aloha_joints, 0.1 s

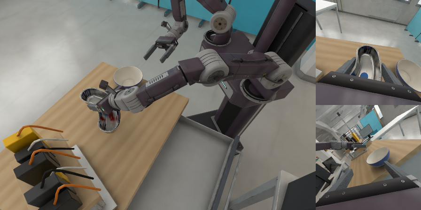R joints 43 51 144 101 79 8, 413 -174 946, 76 61 -24, 50 -78 -38, 110. L joints 1 67 47 61 47 90, 708 35 955, 49 -63 -61, -79 -61 0, 85. Torso joints 640. Camera 626 568 1584, -19 -57 -80, -96 28 3
[0.023, 1.168, 0.826, 1.060, 0.823, 1.569, 0.77, 0.758, 0.891, 2.513, 1.766, 1.374, 0.135, 1.00, 0.640]

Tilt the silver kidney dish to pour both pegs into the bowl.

[0.005, 1.024, 1.078, 1.140, 0.836, 1.398, 0.68, 0.758, 0.890, 2.514, 1.767, 1.374, 0.135, 1.00, 0.640]
